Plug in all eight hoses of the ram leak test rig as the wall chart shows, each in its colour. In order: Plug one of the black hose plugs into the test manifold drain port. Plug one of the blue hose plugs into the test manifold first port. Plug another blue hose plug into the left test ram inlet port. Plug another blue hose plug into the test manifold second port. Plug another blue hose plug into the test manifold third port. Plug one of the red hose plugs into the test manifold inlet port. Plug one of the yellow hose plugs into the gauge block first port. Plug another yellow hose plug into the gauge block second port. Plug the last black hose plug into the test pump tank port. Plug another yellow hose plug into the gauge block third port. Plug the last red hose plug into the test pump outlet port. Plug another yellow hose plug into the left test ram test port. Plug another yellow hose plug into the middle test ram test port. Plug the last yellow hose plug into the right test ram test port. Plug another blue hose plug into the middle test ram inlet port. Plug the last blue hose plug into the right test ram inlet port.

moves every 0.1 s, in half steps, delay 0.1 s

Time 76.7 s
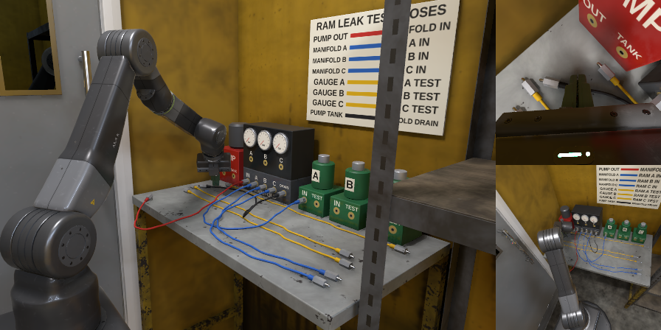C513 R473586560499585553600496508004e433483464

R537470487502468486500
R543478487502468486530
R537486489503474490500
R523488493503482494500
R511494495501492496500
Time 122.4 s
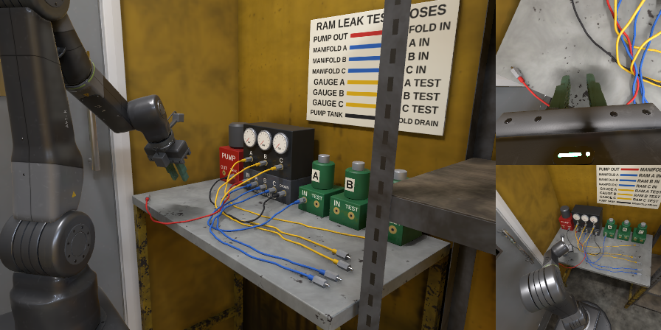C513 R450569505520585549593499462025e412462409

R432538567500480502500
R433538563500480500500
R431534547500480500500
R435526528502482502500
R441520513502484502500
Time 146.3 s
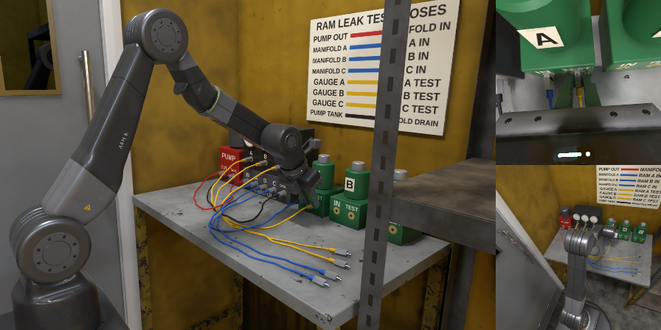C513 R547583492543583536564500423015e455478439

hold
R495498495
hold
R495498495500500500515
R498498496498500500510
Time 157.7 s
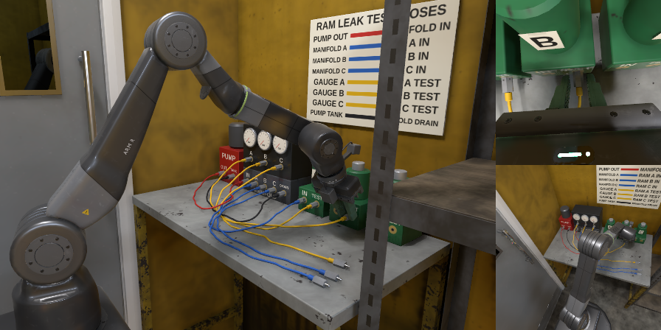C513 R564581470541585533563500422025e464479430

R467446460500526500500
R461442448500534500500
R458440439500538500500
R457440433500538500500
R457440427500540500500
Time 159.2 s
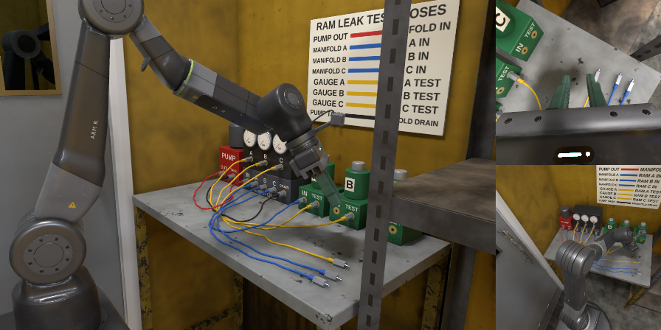C513 R548563433550585485470500405025e442468419

R491562473500538498500
R491558475500536498500
R491552479500532500500
R492538483500524500500
R495522489500514500500
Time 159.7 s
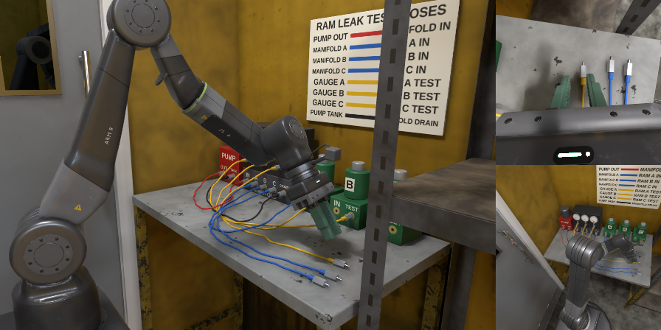C513 R546580426542585467438500422025e454473425

R495508495500506500500
hold
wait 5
R498500500
hold
R498498500
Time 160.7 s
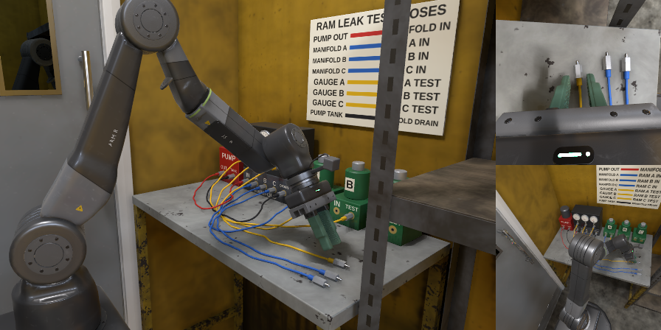C513 R545582425540585466435500424025e455474425

hold
R498500500
R502508498
R505516493500498500500
R511526489500496500500
R512532486
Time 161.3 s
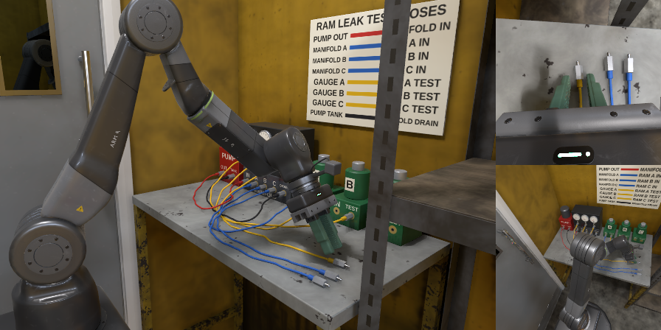C513 R546585424540585466435500424025e456474426

R511528489500498500500
R507516493
R503506496
hold
hold
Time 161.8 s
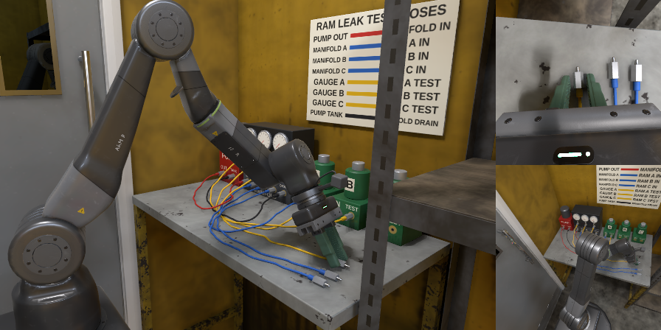C513 R549590422541585466436500423025e461477426

R498498500500500498475
hold
R498498500500500500500
hold
hold
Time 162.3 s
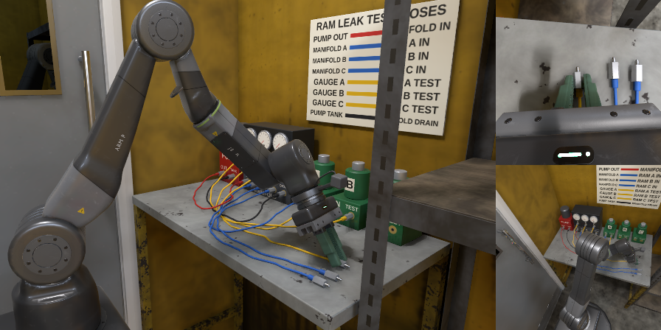C513 R549590422541585466436500423015e461477426

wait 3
R498492500500498500500
R500486500500496500500
R504482503500490500500
R511480509500482500500
R518484516500472500500
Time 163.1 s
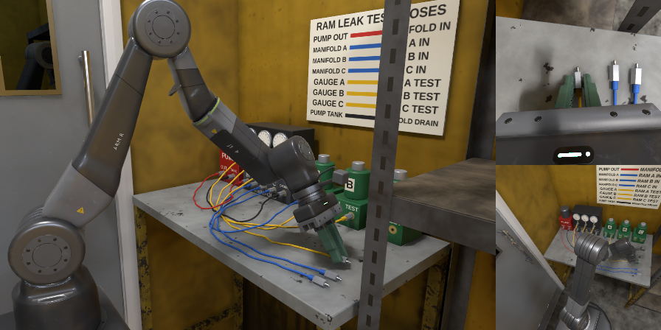C513 R551587423543585470443500418015e460476425

R523488519500466498500
R525492519500462498500
R525494519500460500500
R526494519500460500500
R527494521502460500500
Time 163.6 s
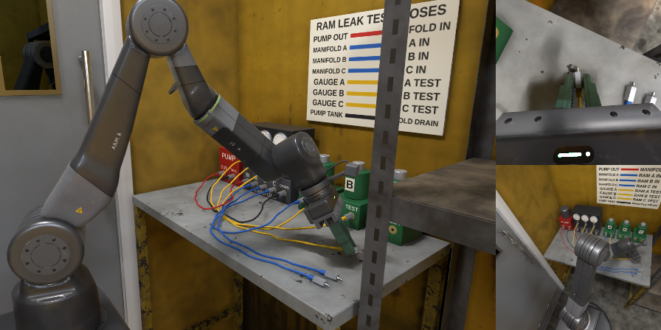C513 R558585428551585486474500403015e460476423

R525494521502460500500
R525494519500460500500
R526492519500460500500
R525492521500460500500
R525494521500460498500
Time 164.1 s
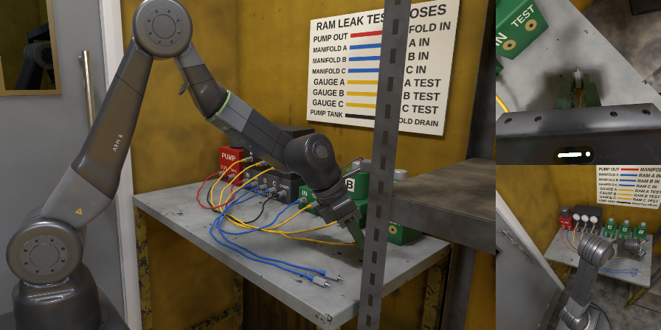C513 R565584434552585506511501401015e463477422

R525494521500460498500
R525494521500460500500
R525492521498460500500
R525494521498460500500
R525494519500460500500
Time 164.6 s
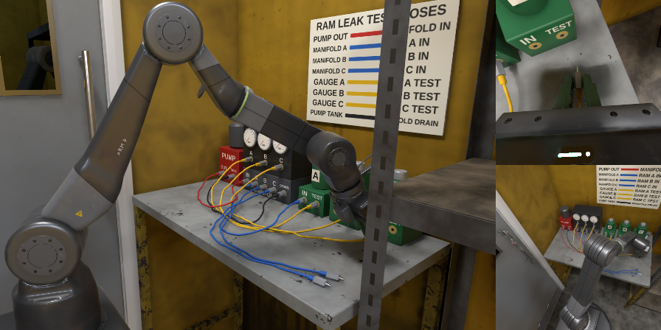C513 R572583439548585522542500409015e467479421

R525496519500466500500
R520498518500472500500
R514500514500482500500
R509500509500492500500
hold
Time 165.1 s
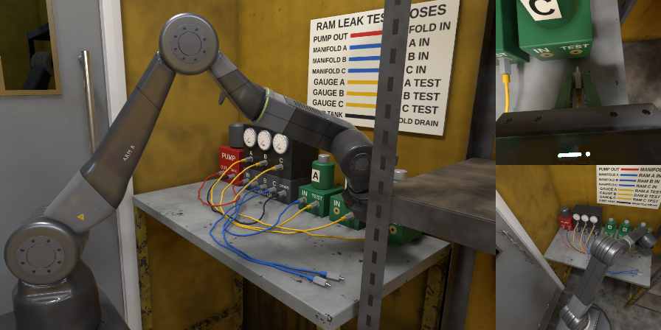C513 R578583444541585533563500423015e474484420

R500498502500498500500
R498498500
hold
R498498500
R505498505
R512498513
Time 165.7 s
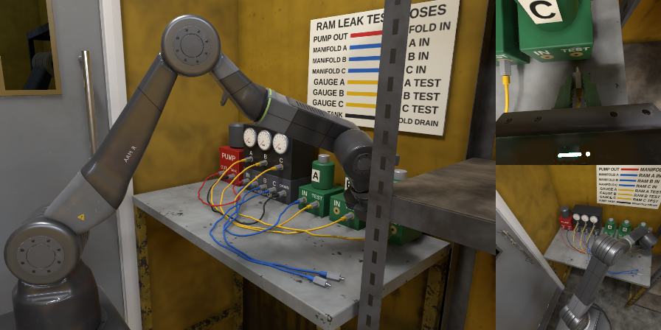C513 R578583444540585534564500423015e475484420

R514498516
R514498516
R514498514
R514498512
R514498514
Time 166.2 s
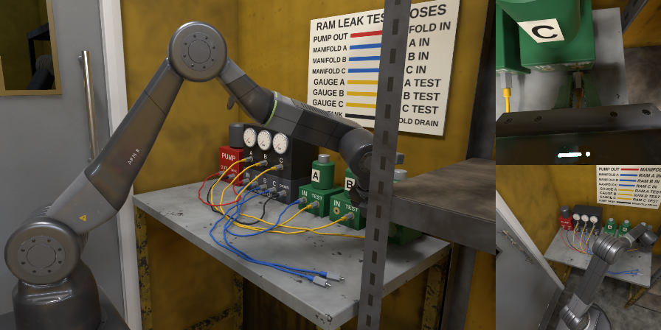C513 R582583448540585534564500423015e478487422

R516498514
R514498512
R509498509
hold
hold
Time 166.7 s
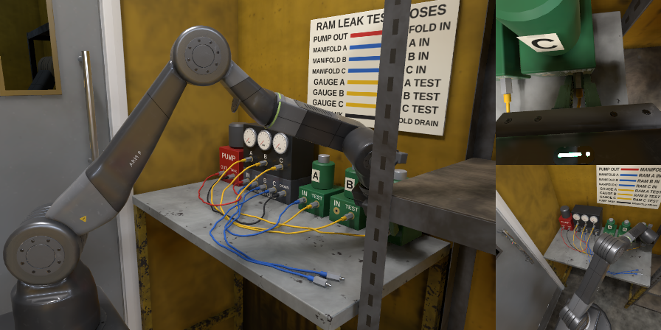C513 R584583449539586533564500423015e479488423

R500498502
R494498497
R494498497
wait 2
R496498500500500500515
R498498502500500500510
hold
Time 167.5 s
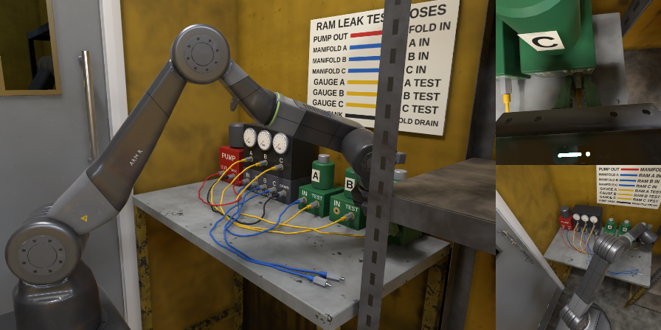C513 R584583449541585534564500423015e478487422

hold
hold
hold
hold
R496490497
R489482493500502500500
